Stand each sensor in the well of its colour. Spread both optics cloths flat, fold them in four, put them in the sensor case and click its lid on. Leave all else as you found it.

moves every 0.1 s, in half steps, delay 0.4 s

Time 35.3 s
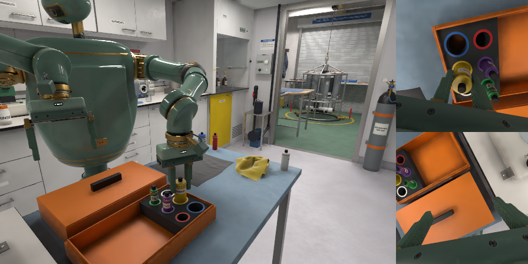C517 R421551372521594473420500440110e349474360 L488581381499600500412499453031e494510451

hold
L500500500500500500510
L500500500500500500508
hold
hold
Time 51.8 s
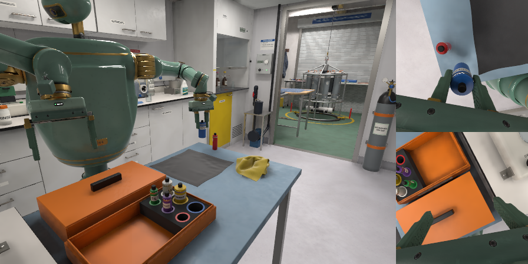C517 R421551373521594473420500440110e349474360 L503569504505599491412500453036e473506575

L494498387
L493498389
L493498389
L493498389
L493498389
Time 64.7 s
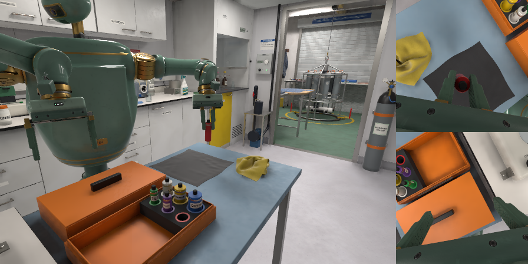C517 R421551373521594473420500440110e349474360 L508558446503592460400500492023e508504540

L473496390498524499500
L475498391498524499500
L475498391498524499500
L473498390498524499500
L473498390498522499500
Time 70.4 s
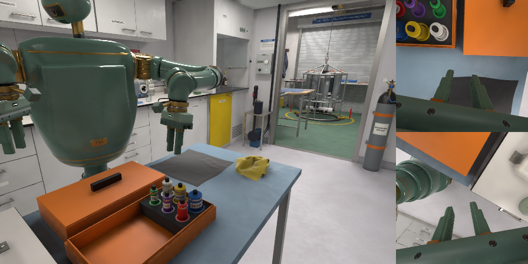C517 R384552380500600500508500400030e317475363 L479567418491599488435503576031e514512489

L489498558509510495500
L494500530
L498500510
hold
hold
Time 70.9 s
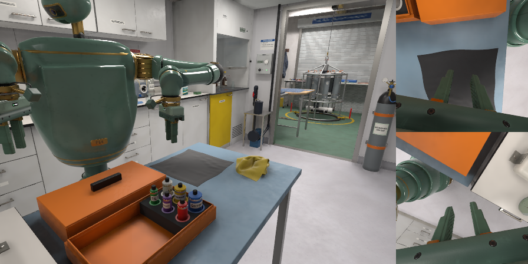C517 R384552380500600500508500400030e317475363 L475567443499600498446501584031e516508503

B500501504
B498506516
B496512533
B494518549
B492522561
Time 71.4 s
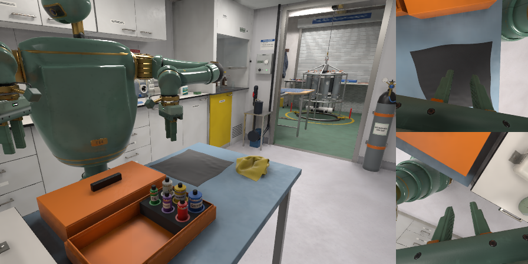C517 R384552380500600500508500400030e317475363 L474567446500600500448500585031e516507504

B491525568
B491525568
B492523562
L498500499501500498500 B493519551
B495514536
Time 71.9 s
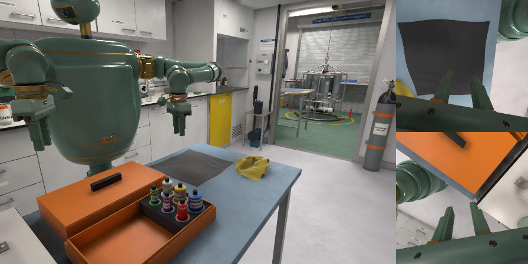C517 R401552387500600500521500402030e337475361 L482567465500600501437500577031e515507528

L496498499 B498507518
hold
hold
hold
hold
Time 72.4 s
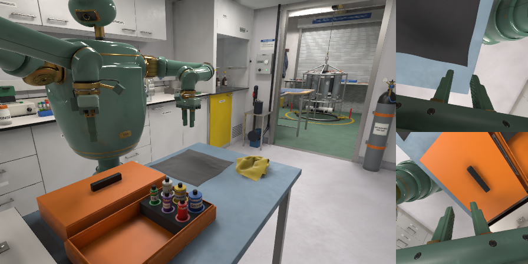C517 R425552403500600500540500408030e367475364 L488567495500600500423500563031e509508563

hold
R499500497
R497498492500504500500
R495496485498508499500
R492496477499510497500e475496503
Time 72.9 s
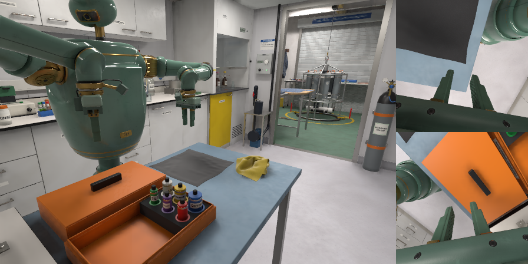C517 R426552403500600500541500409030e369475365 L488567496500600501422500563031e508507565

R489496470499514497500
R487494462499518497500
R482492458500522496500e449506503
R479494455500526494500e441506507
R477496454503528493500e439514508
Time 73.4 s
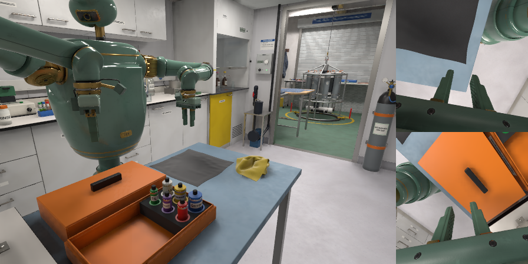C517 R425551400501600499537499407030e365475365 L488567496500600501422500563031e508507565

R475500455505528493500e434520508
R473502459508530490500e433528512
R477508467511530489500e435542511
R482512475513530488500e440554510
R489520485518526488500e447570509
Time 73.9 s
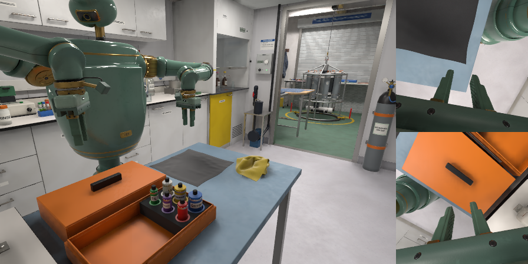C517 R420550389506600500517499401030e351477366 L488567496500600501422500563031e508507565

R499524497521522485500e456578513
R510528513524518484500e468586509
R526530528528514483500e486594507 Le501500498
R539530542530508484500e503600503
R557526557529500481500e528602500
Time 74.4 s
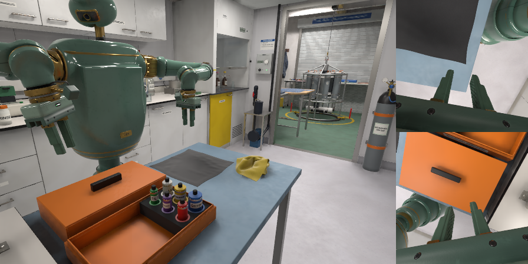C517 R415553381517598509491511401030e334490368 L488567496500600501422500563031e508507565

R568520573528492483500e548600498
R578512585526486483500e569590495
R583502598524478484500e587578494
R581494608520472487500e602562494
R579484616513466488500e617544493
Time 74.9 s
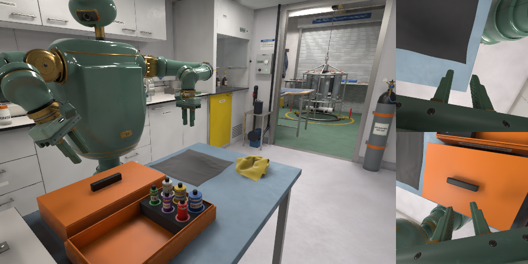C517 R423560389533589531486537408030e333515370 L488567496501600501422500563031e508507565

R570480621507462488500e624526496
R559480621502460490500e630508498
R544482617494458493500e630488503
R531486610487456495500e629470507
R519490598482458497500e624456513
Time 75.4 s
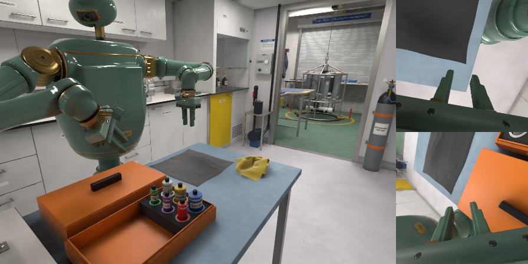C517 R444561415533577555510555417030e357534368 L488567496501600501422500563031e508507565

R509498584477460497500e616444517
R501506567471462497500e605434523
R497514551468466498500e593428527
R495518535466470499500e582424531
R494520519464472498500e573424534
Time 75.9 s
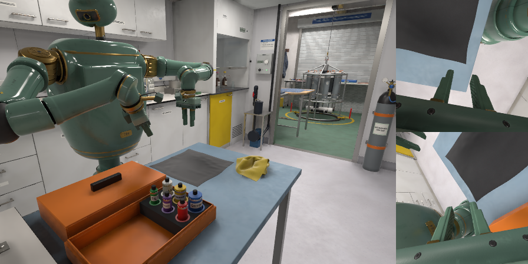C517 R455557445515580558544548424030e391530369 L488567496501600501422500563031e508507565

R496520505464476498500e561426535
R496520494466480499500e547432532
R498518488468484498500e540438534
R500514485473488498500e532444532
R501510481475490498500e524452527
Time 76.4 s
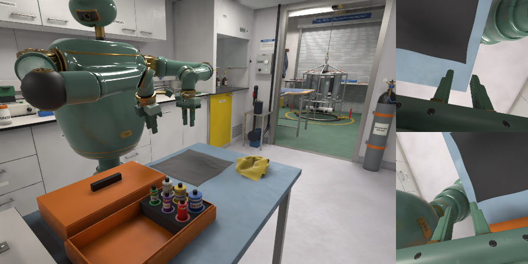C517 R455561457501594535567525430030e415512377 L488567496501600501422500563031e508507565

R501508481479492498500e518462525
R502506486484494498500e514474519
R500504489489496500500e507482509
Re505488509
hold
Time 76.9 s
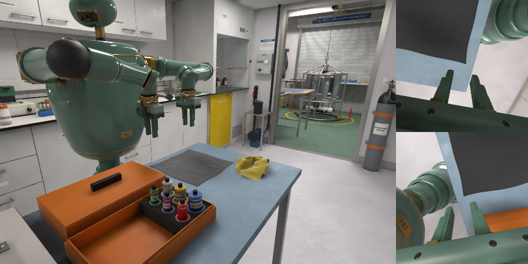C517 R454566454499600509576506436030e425496385 L488567496501600501422500563031e508507565

hold
hold
hold
hold
hold
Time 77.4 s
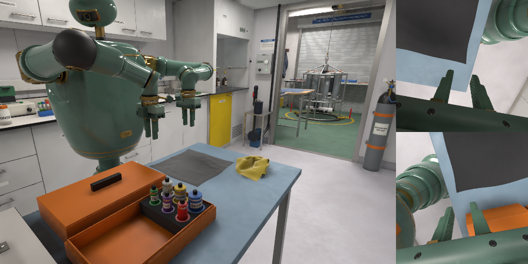C517 R455567452500600500578500438030e427492388 L488567496500600501422500563031e508507565

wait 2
R498522506500504500500 L499522504500496500500
R497548507498506499500 L500548506500492500500
R497574512498508499500 L500574511497488501500
R499584513501510498500 L500586511497486501500
R498584510 L499586508
R498576506 L499576504500496500500
R497562501 L499562502
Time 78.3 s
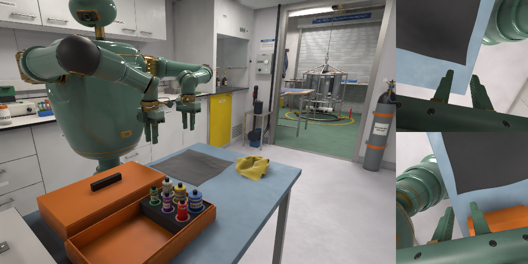C517 R454573453500600499576500436030e428495389 L488573497500600501420500560031e508510565

R500550500 L499550502
R500528500 L497530501
hold
hold
L500498500
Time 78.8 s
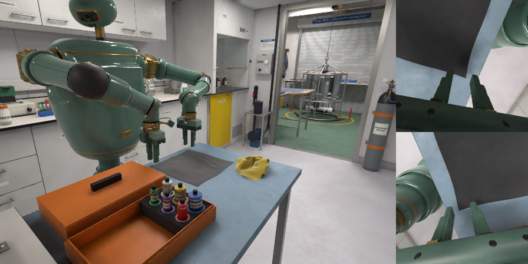C517 R454593455500600500574500433030e430510392 L488593499499600501416499555031e505521566

hold
hold
hold
L499498502
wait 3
R500502500 L500500500
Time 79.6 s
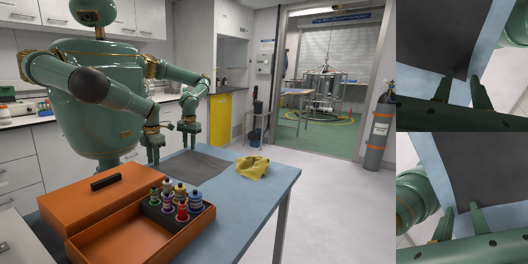C517 R454596455500600500574500433030e430513392 L488596499500600500416500555031e505523566

R500506500 L500504500
R500508500 L500506500
R500508500 L498508499
R500506500 L498506499498500499500
R498506499 L500506500
R500504500 L500504500
R500506500499500502500 L500504500
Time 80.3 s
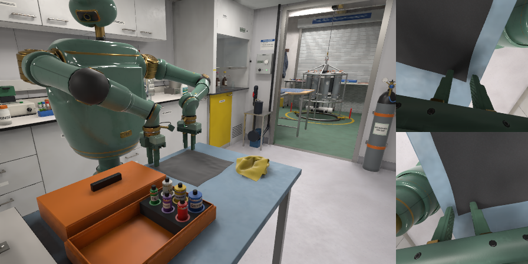C517 R454597455500600500574500433030e430513393 L488596499500600500416500555031e505523566

L500504500
L500506500
R500504500500500500494 L501506498500500500493
R501504496 L503504497
R504504495502500501491 L505504498502500501492
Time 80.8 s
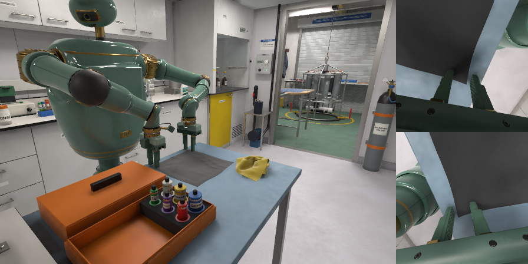C517 R455598455500600500574500433030e430514393 L488598499500600499416500555031e504524566

R504504495 L506504496
R504504495500500500494 L506504496502500501494
R507504494 L508504497
R507504494499500502497 L508504497500500500497
R505504493 L506504496
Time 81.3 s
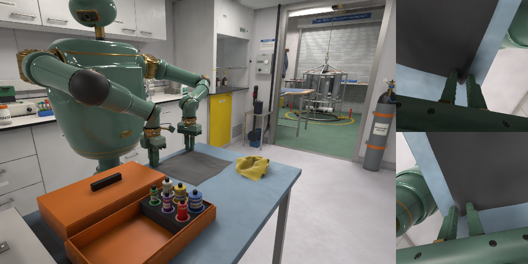C517 R455598454500600500574500433017e430514393 L489598498501600499416501555017e504524566

R505504493500500500495 L506504496500500500495
R505504493 L506504496
R505504493 L506504496
hold
hold
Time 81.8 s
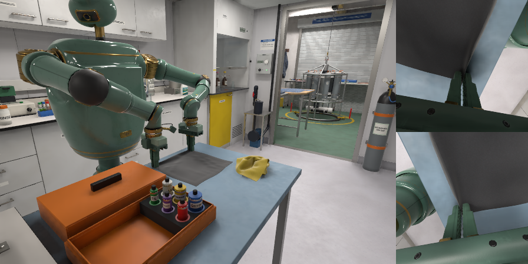C517 R456598453500600500574500433006e430514393 L490598497501600500416501555005e505524565

hold
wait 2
R513486488 L513486490
R526466478 L525464480
R536444469 L538444470
R542432465 L542432465
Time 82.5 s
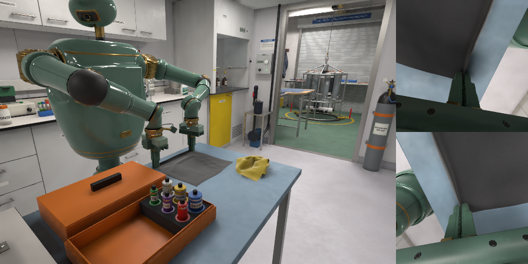C517 R457598453500600500574500433003e429514392 L491598496501600500416501555002e505524564

R548430461 L547430463
R552436456 L551436458
R557450454 L558450452
R563466450 L564464448500502500500
R565496446500498500500 L564496448500504500500
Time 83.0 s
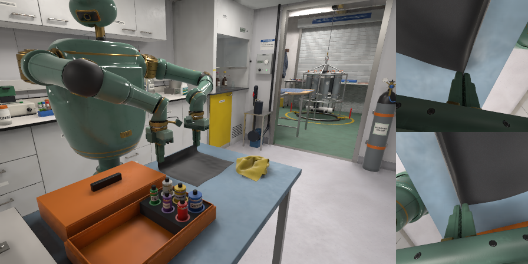C517 R464588447500600500574500433003e428506389 L498588491500600500416501555002e508519561

R562526447500496500500 L561526449500506500500
R557546454 L557546454498506499500
R551554458499496497500 L551554458499506497500
R545556464499494497500 L545558464499506497500
R538556470 L539556468499508497500
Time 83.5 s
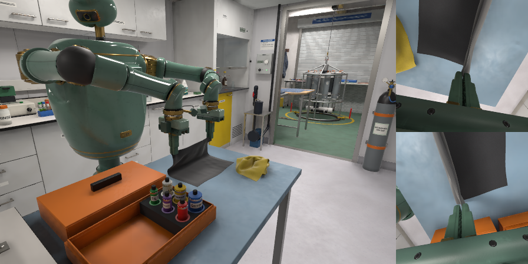C517 R479577434499600500574501433003e428502388 L514577479499600500417499556002e511514550

R531550476499496497500 L531550476
R525542480 L523542481499504497500
R513524488498498499500 L513526490
R503510497498498499521 L503510497500502500521
hold
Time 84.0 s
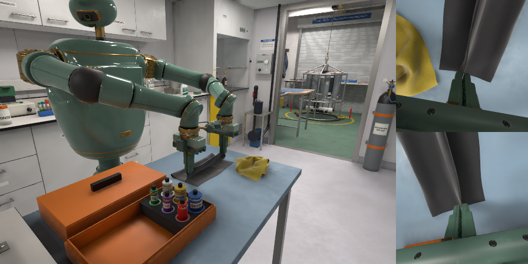C517 R492590424499600500577501436003e430513393 L527590468499600500421499561002e510522536

hold
hold
R503500499 L503500499
R515502491 L513502488
R525498480 L526498478
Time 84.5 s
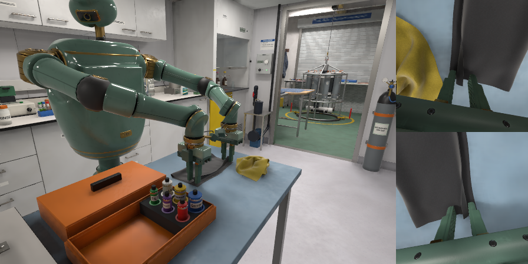C517 R496596421500600500578500437024e432518397 L530596465499600500422499563023e509526532

R526478478 L526476478
R515454484500500500514 L519452486501496498511
R487436488 L503448497499482497500
R457430489 L490458509500462500500
R428442486e451446424 L484478513500444500500
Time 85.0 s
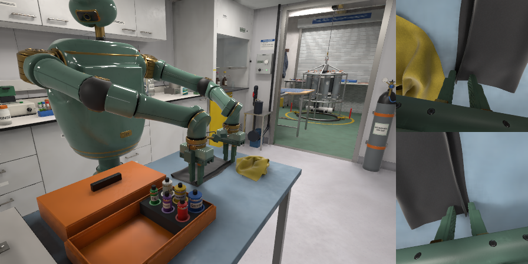C517 R499596419499600500578500437024e433519399 L533596463499600500422499563023e508526528

R409456485 L483494515500434500500
R400464486 L483504515500430500500
R398466485 L482506519500428500500
R398466485501502503500 L480508518500428500500
R398466485 L480508518499428502500
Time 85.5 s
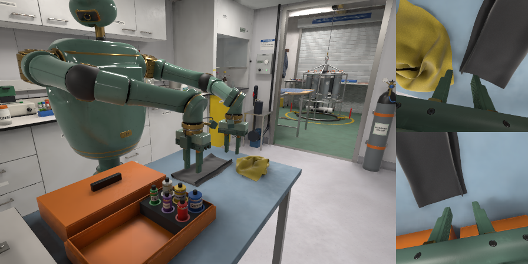C517 R493582415500600499578499438038e428509389 L534587463500600500409500542034e510520530

R398466485 L480508518499428502500
R400466486 L480508518500428500500e504488517
R402466486501500503500 L480508518500430500500
R408470487 L483506517499434502500
R426476490 L486506514499448502500
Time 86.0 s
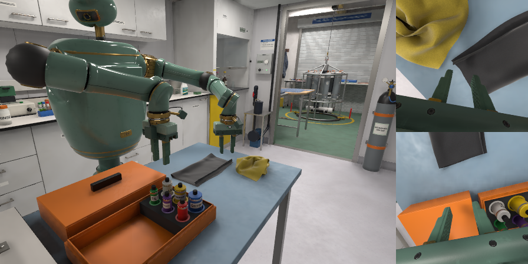C517 R468573411501600499578499437038e409500372 L529588467500600500402500479034e511519535

R448482494501500503500 L490504509502464501500
R473490498 L495502507502480501500
R489498500
hold
hold
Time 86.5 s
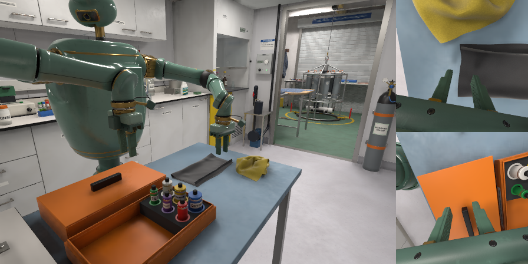C517 R445565407501600499578499437038e389494363 L524590471500600499431500428034e511517540

L498502499497500501495
L497514492494498504500
L496526490493494506500
L496532490494496504500
L497530492
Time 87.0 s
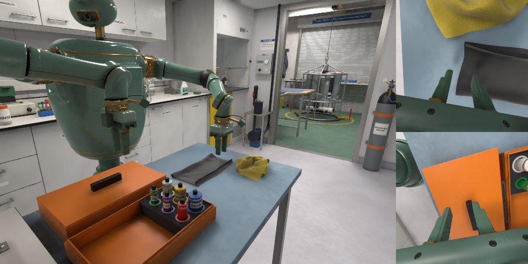C517 R441563407500600500578500437038e386493363 L524591472500600500437500422034e511517540

L497524497
L498516499
L500514500500500500497
L500516500500500500509
L500514500
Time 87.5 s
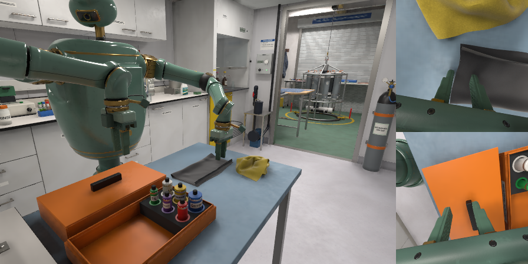C517 R441563407500600500578500437038e386493363 L523597470497600496440495420029e510521539

hold
hold
hold
hold
L500512500500500500500
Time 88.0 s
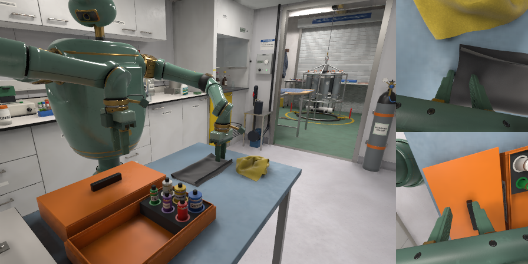C517 R441563407500600500578500437038e386493363 L523598469497600496440495420029e510522538

L499512502503500499500
hold
hold
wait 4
L501510503
L501508503
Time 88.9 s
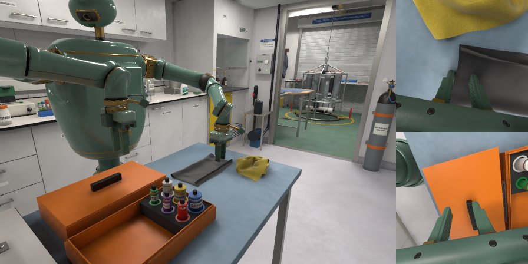C517 R441563407500600500578500437038e386493363 L523598469498600497440496420028e510522538

L501508503503500499494
L500506500502500501500
L498506499500500500494
L497508497
L494508498500500500493
L493508495
L494506498500500500497
L493506495
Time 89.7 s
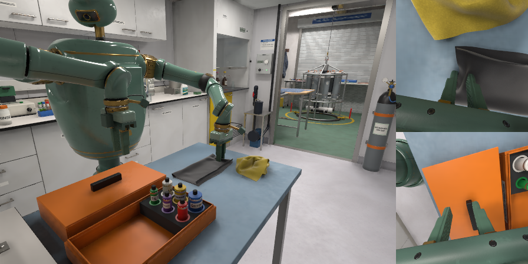C517 R441563407500600500578500437038e386493363 L523598469497600496440495420017e510522538

L493506495499500502495
L493506495499500502495
L493508497
L494506498
hold
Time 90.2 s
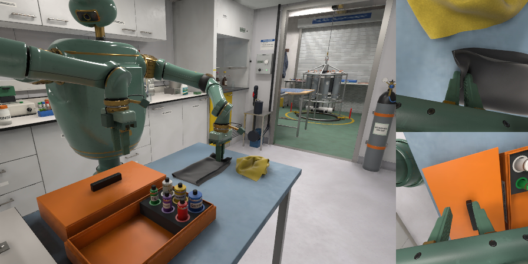C517 R441563407500600500578500437038e386493363 L522598468497600496440495420004e510522537

hold
L500498500
L497496501
L497498501500500500490
hold
hold
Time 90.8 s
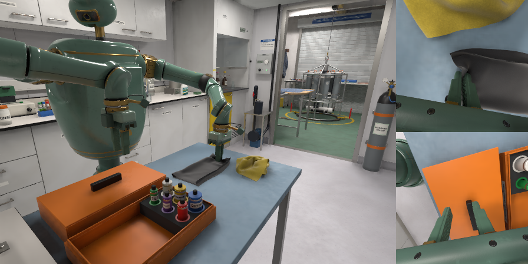C517 R441563407500600500578500437038e386493363 L521598467497600495440494420004e510522537

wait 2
L491480490
L483458478
L473440465
L469432459
L465428454
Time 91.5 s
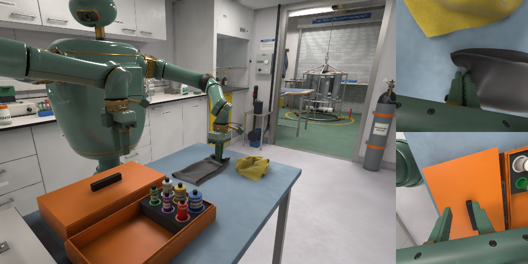C517 R441563406500600500578500437038e386493363 L521598467496600495440494420003e510522537

L462430450
L457440446
L454452443
L451476439505500498500
L448502436509500493500
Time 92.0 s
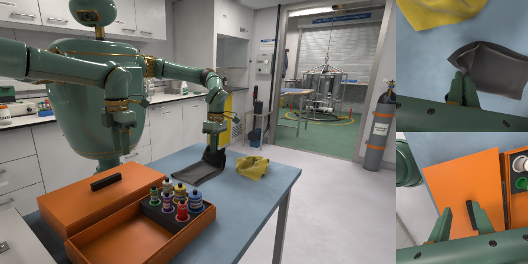C517 R441563407500600500578500437038e386493363 L515583458497600495440494420003e511514531

L452528438513502490500
L457544442513502488500
L461552452513500488500
L467552459511500489500
L471554465510500491500
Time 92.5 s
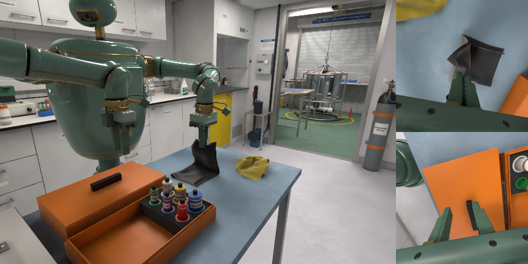C517 R441563407499600500578500437038e386493363 L503574443499600499440498420003e509508514

L474554468511500489500
L478550474510500491500
L482540480507500492500
L489524489
L497508497501500498521
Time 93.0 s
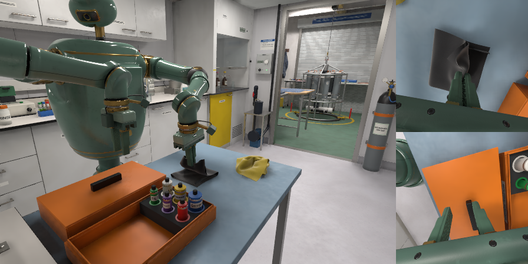C517 R441563407500600500578500437038e386493363 L493587430507599511440513421003e497514493

hold
hold
hold
L496500499
L489496489
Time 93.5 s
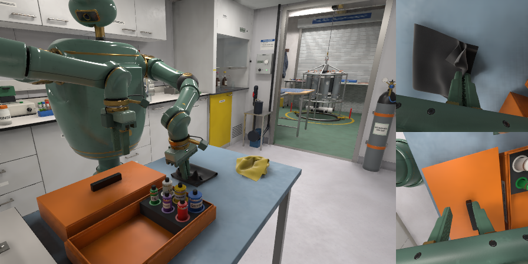C517 R441563406500600500578500437038e386493363 L490595425512598517441521422006e488519484

L482486480
L485458483
L498432499498500499540
L518428531494500498540
L536440560489500496540
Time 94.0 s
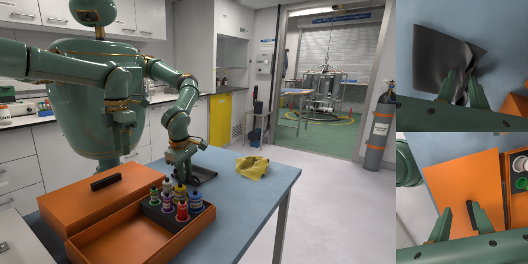C517 R441563407500600500578500437038e386493363 L489595424512598517441521422024e487519484

L547450575487500495540
L550454580487500495540
L548458580487498495540
R501500503 L549458582487498495540
R516502513 L549458582487498495532
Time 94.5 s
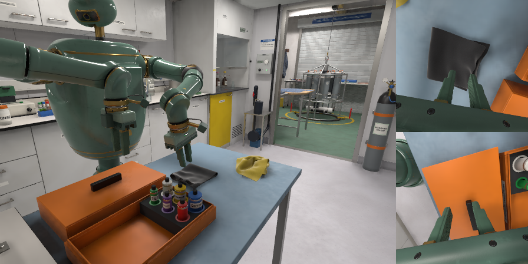C517 R441563406500600500578500437038e386493363 L491581428514598512441519421024e495510490

R534506527 L549456582489498496500
R556512542500498500500 L550456580489500496500
R572516553 L550458580487500495500
R580518558 L551458583488498493500
R583518561499498497500 L549458582488498493500
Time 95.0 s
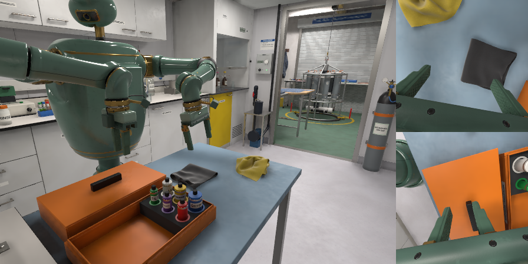C517 R443564407500600500578500437038e387493363 L503570448520598500443511419110e510502517

R583518561 L547458577487498495500
R583518561501498498500 L543462571489500496500
R583518561501498498500 L535468557491500494500
R581520561 L524476542495498496500
R570528552499498497500 L513488522496498499500
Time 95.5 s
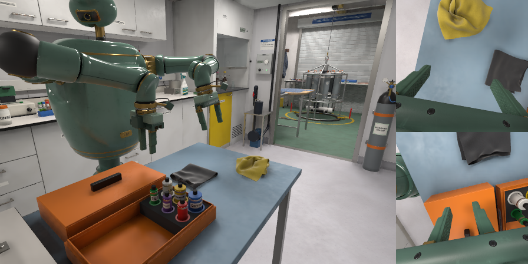C517 R461568421499600500578501438038e410495373 L516558469525596488444505418110e512498546

R555540539 L503496508
R533554524
R513562510
R502560501
R500548500
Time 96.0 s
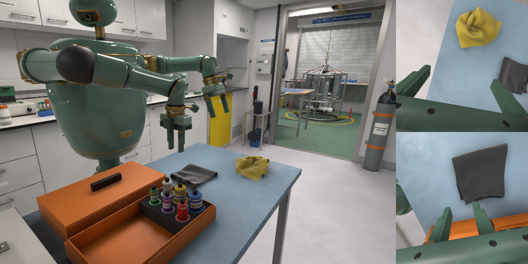C517 R481574436499600500579501439038e429501390 L524551482528594481444500417110e508497564

R500526500
hold
R498500499
hold
hold
